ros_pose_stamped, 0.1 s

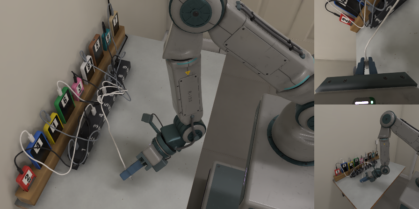R 480 206 50, 61 59 -52, 0 -67 -75, 11. Base. Camera 281 528 891, 18 -55 -81, -95 -31 -1
pose: {position: {x: 0.4801, y: 0.2063, z: 0.0503}, orientation: {x: -0.863, y: 0.131, z: -0.296, w: 0.387}}
gripper: {position: 0.0110}
base: {forward: 0.0000, left: 0.0000, turn_left: 0.000}

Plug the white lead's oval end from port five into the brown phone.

pose: {position: {x: 0.4917, y: 0.1940, z: 0.0842}, orientation: {x: -0.872, y: 0.122, z: -0.309, w: 0.359}}
gripper: {position: 0.0058}
base: {forward: -0.0001, left: 0.0000, turn_left: 0.000}
